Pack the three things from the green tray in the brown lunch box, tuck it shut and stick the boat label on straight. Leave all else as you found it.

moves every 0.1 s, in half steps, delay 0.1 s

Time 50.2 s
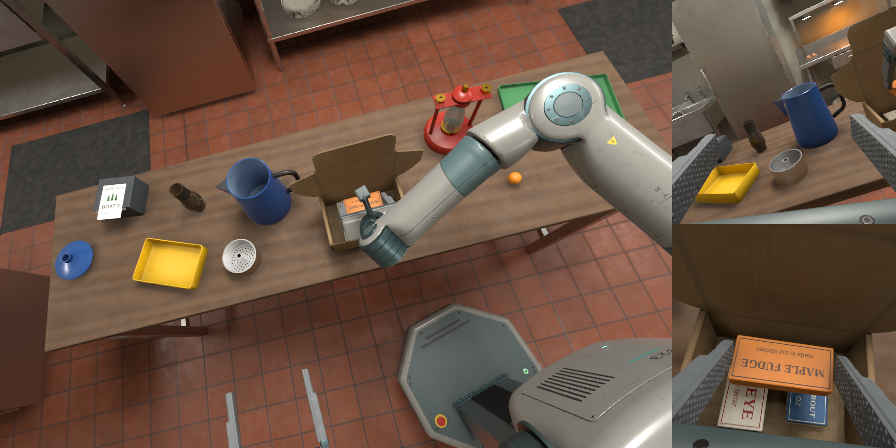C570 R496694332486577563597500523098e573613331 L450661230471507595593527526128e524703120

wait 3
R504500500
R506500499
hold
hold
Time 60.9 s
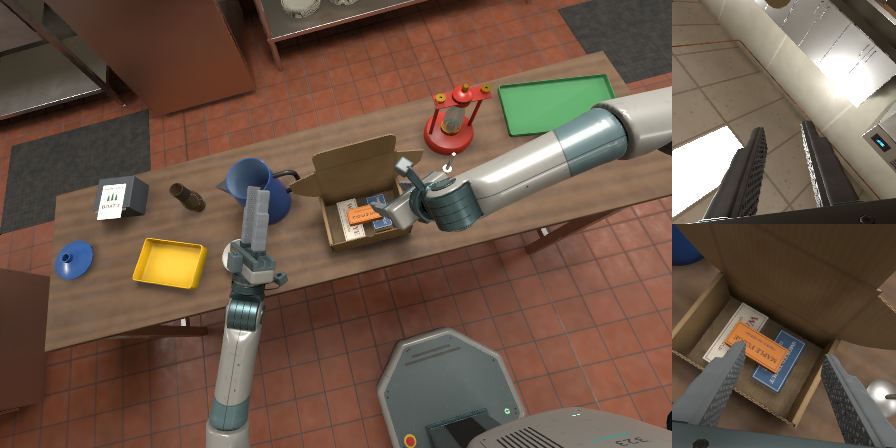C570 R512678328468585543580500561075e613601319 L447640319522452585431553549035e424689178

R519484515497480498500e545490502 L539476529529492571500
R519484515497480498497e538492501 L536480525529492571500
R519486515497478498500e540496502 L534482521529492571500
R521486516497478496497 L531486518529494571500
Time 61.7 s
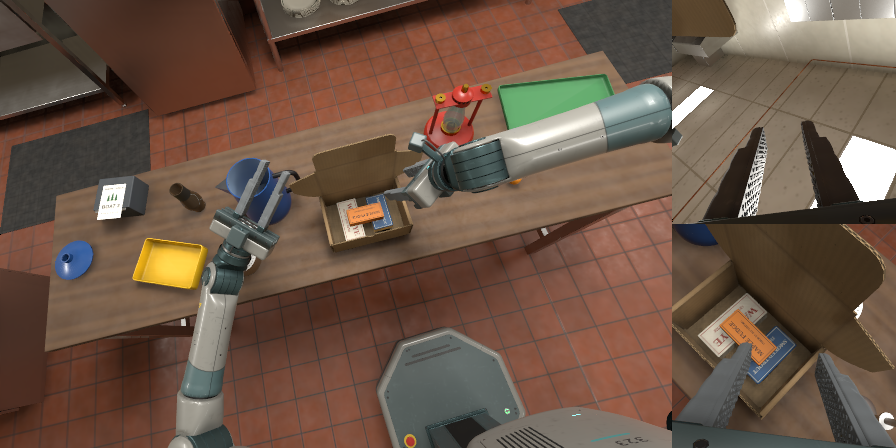C570 R517673334462587531563500577063e625599320 L456634327554455571416472547035e416673194

R520490518497480498500 L512500507532498569500
R520492518497478496497 L509504508532498569500
R521492519499480497500 L508506507532500569500
R521494519499478497497 L505510507531500570500
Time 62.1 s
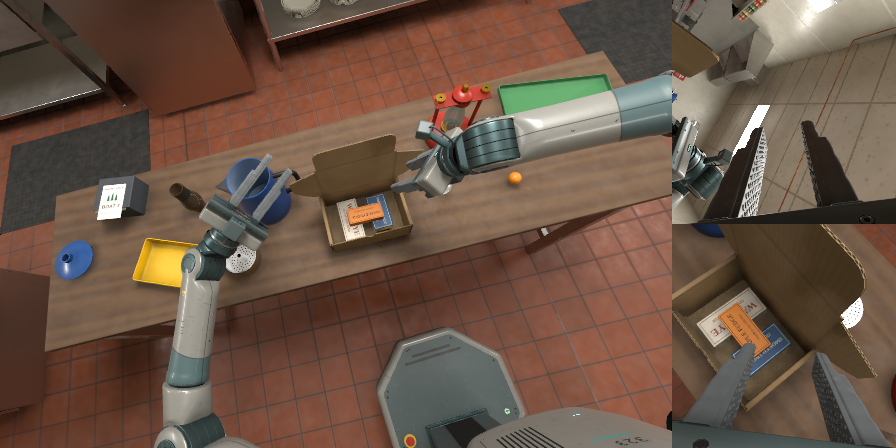C570 R520672337460588525554500584057e631600320 L458634328569467565434435537035e414666200

R521492519499480497500 L503512506531502570500
R521494519497478496497 L501516507532504569500
R521494519497480496500 L501520507532506569500
R521496519497480496497 L499522506532508569500
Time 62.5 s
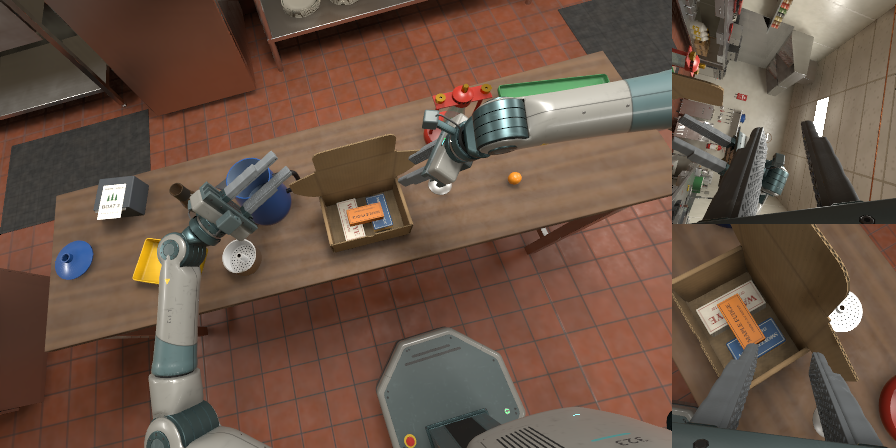C570 R523671340459589521545500589051e635602320 L458635330578482560460412525035e413660205

R521496519499480497500 L499524506532510569500
R521494519499478497497e516506500 L499526506532512569500
R521494519499478497500 L498530508531514568500
R520494521499478497497 L498532508531518568500
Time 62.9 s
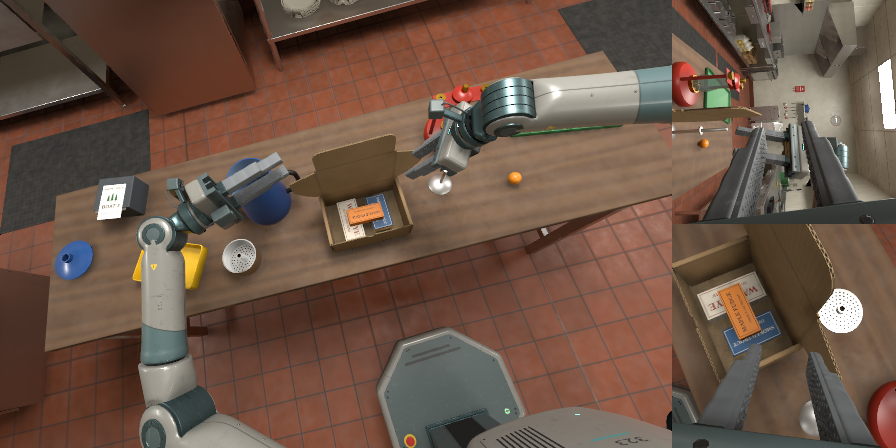C570 R526670344459590514533500594045e638604321 L458640331585505553502400505035e413655212

R521496519499480497500 L497534510529520567500
R523496520499480497497 L497536510529522567500
R523498520499480497500 L497538510529526567500
R523498520500478496497 L495538509527528566500
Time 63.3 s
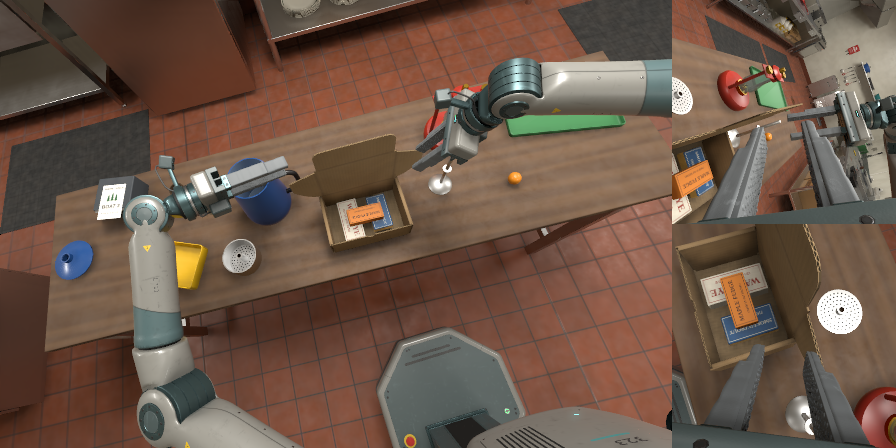C570 R530669347459591509522500598039e640605321 L457645333584528546538408486035e414649220

R521498519500478496500 L495540509525532565500
R521498519500478496500 L495542509525534565500
R520498521499480497500 L495542509524536564500
R520500521499480497500 L494540506522538563500
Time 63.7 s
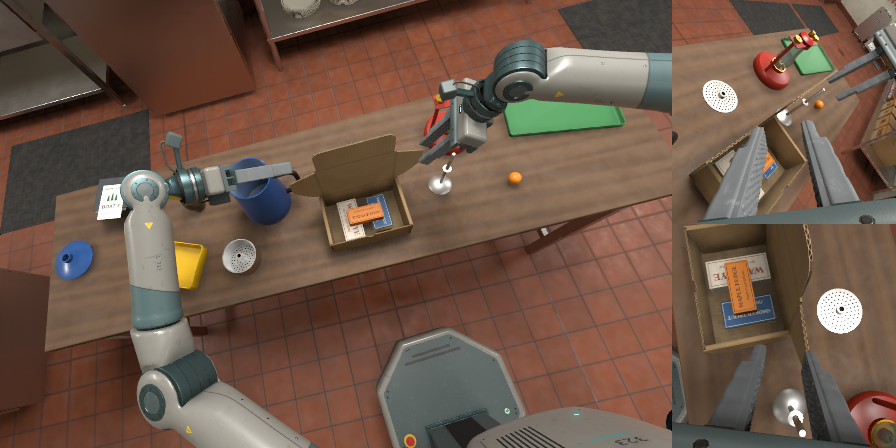C570 R533668351460592504509500600036e641607321 L456652335578551538563431464035e417644228

R522500522501480498500 L494540506520542562500
R523502520501480498500 L494538506519544559500e522454551
R521504519502480497500 L493538508516548557500
R520506518500480496500 L492536507514550556500
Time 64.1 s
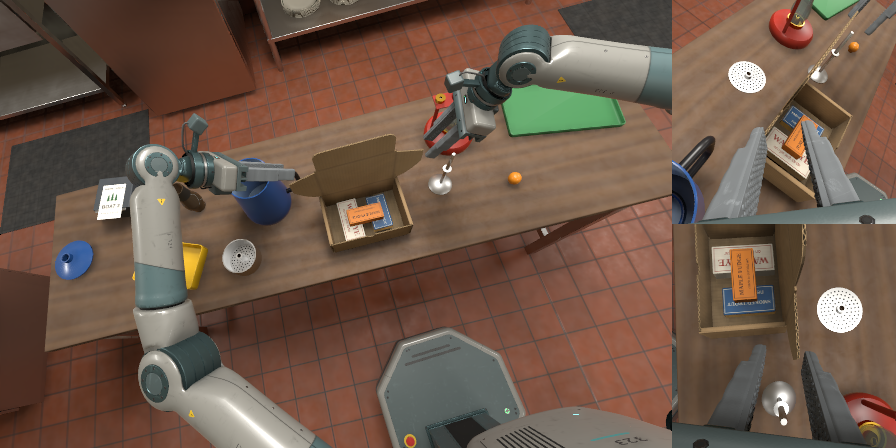C570 R536668354461592499498500600036e641609321 L455658336565571528570459442035e420638236

R517508519500480496500 L493534505513552555500
R515510518501480498500 L493534505511554554500
R514512515501480498500 L493530505509556553500
R512512511501482498500 L493528505506556551500
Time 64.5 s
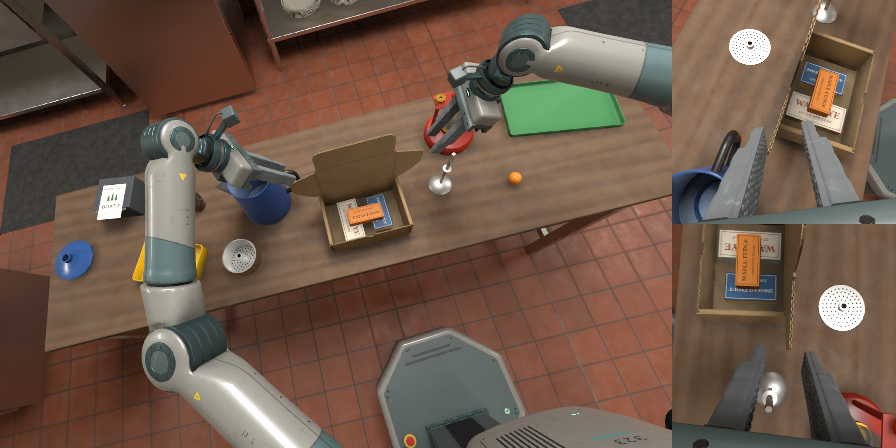C570 R539669357463593496488500599036e640611322 L453663337550585519561481423035e425632243

R508514509501486498500 L494524503503556548500
R504512505501490498500 L494520503501554544500
R503514504501494498500 L496516503499544534500
R502512501501494498500 L496510503500532525500
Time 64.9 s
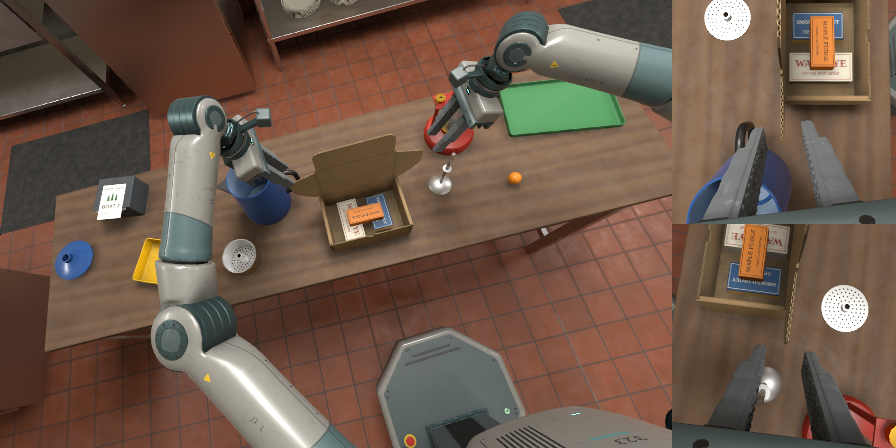C570 R540671359464593492479500598036e638613322 L452668338528596508533498406035e430627251

hold
R501506498500498500500 L498502499501508507500
hold
hold
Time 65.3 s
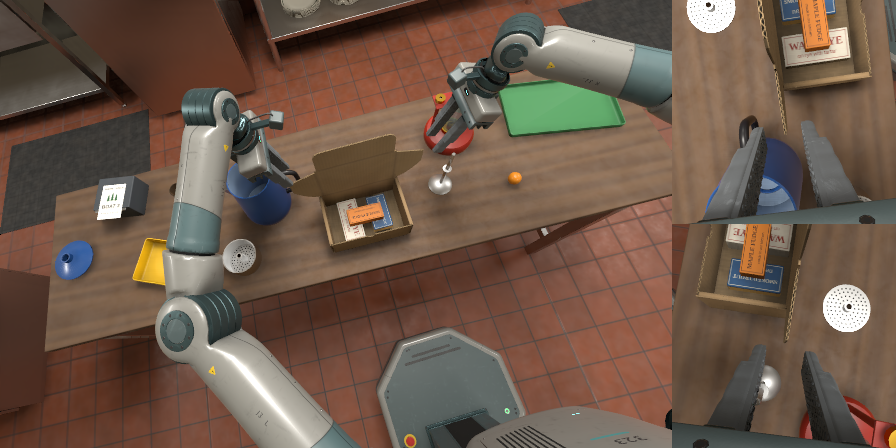C570 R540673359465593492477500597036e637614323 L451668339520598505523500403035e433625254

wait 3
R499500497 L504502497
L505502496
R499502497
hold
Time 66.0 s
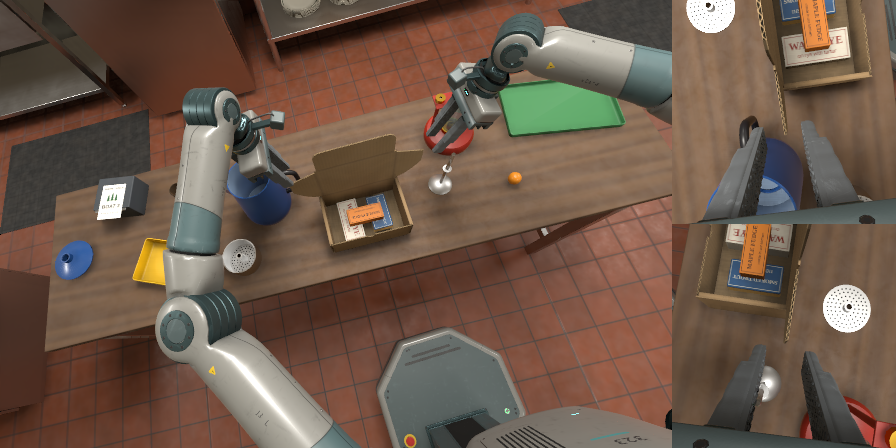C570 R540673359465593492477500597036e637614323 L452669339520598505523500403035e433625254

hold
hold
hold
R499506497500500500496 L503508499500500500488
R496516495 L504518497
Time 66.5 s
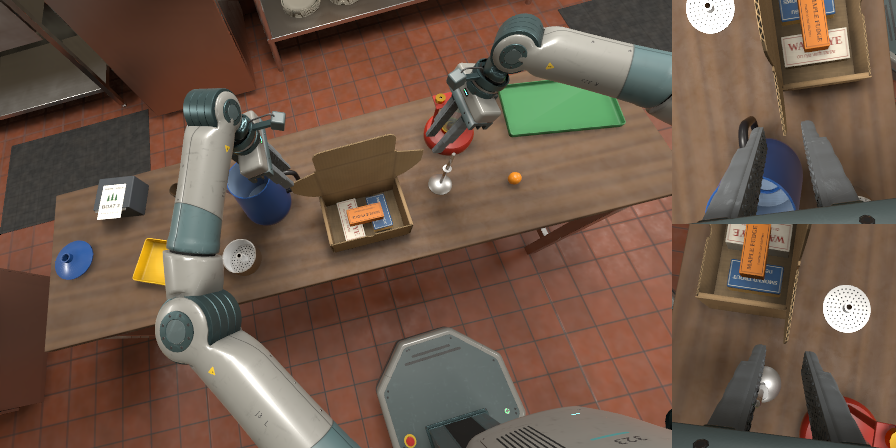C570 R540673359465593492477500597036e637614323 L452669339520598505523500403034e432625253

R490532494 L507534499
R485546494 L510546499
R481554494e482518504 L512558500
R479558493e482522504 L513560501
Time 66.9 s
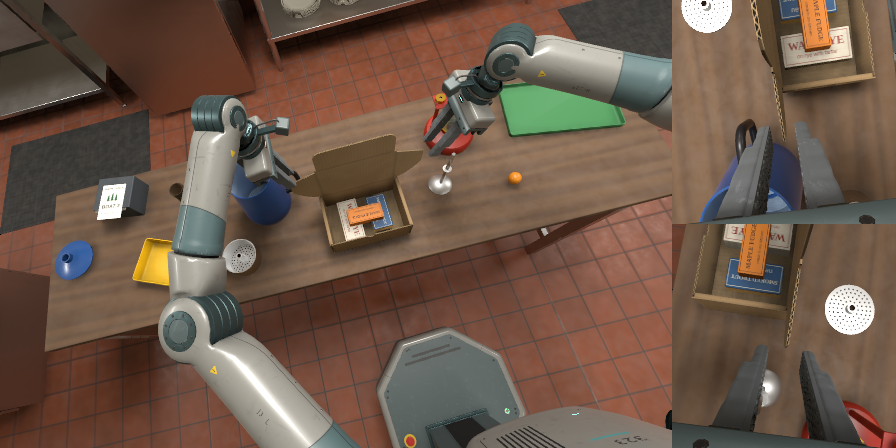C570 R538678359465593492477500597032e636616323 L453674339520598505523500403023e432628253

R480556491 L513558501
R483550493 L512552500
R487540495 L509542500
R490528497 L507530499
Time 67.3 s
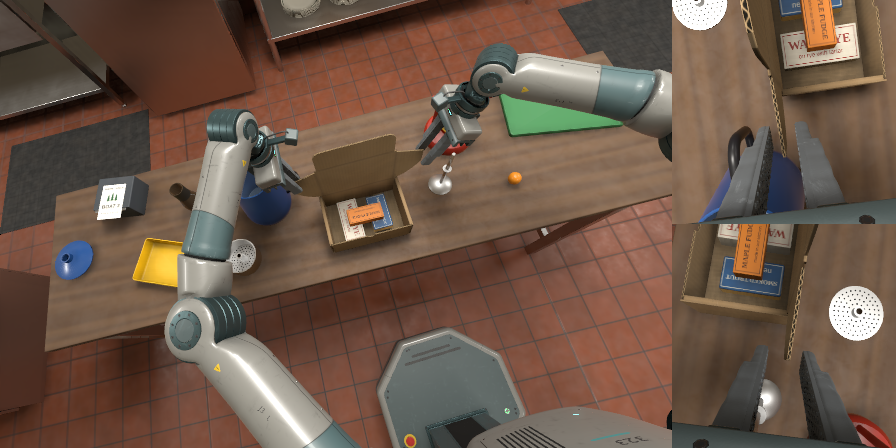C570 R535686358465593492477500597032e633620324 L454682339520598505523500403023e432632253

R495516497
hold
hold
hold
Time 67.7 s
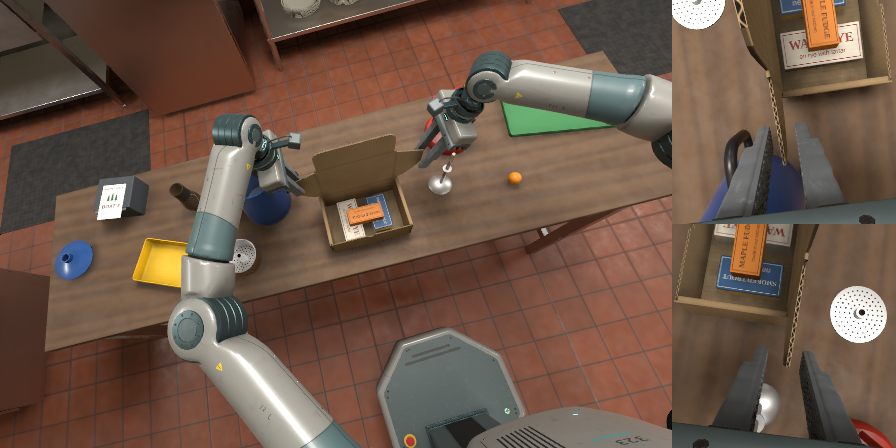C570 R534689358465593492477500597032e632622324 L455686339520598505523500403023e432634253

R501500498500500500468 L501502498500500500477
hold
hold
hold
R502500497
